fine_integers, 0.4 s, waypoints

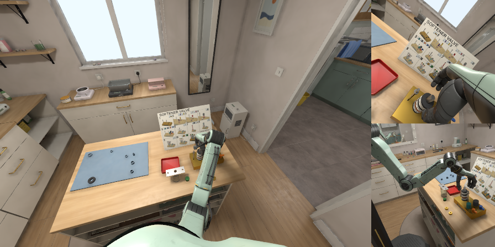R 473 -412 156, 0 0 -100, 95 -31 0, 66, tips 19 13 149, 27 99 151, 5 99 150, -16 99 145. Camera 67 -45 860, 63 -40 -67, -54 -84 -1
47343,-41210,15576,-25390,-18475,10,6621,1937,1339,14886,2725,9873,15054,479,9868,14998,-1578,9921,14540

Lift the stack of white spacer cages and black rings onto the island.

47321,-41232,9423,-25472,-18381,10,6628,1924,1351,14887,2722,9891,15055,483,9853,14997,-1574,9937,14542
